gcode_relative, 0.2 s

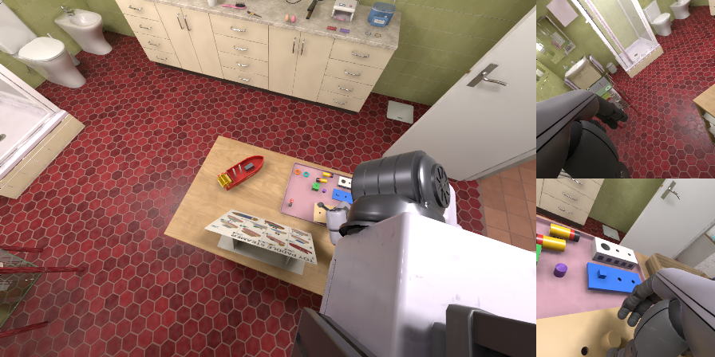R -46 -400 58, 0 0 -100, -53 -85 1, 35, tips 15 22 124, 23 72 126, 5 72 125, -11 40 66, -27 37 59. L 242 294 698, 0 0 -100, -100 0 0, 96, tips 15 12 123, 26 -105 124, 5 -106 125, -16 -106 122, -40 -102 103. Base. Head -69 65. Camera 181 -56 980, 15 -39 -91, -94 -35 0

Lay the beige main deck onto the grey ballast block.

T1 G91 G1 X0.2 Y0.1 Z-14.3 A0.2 B-0.4 C-0.5 S35.2
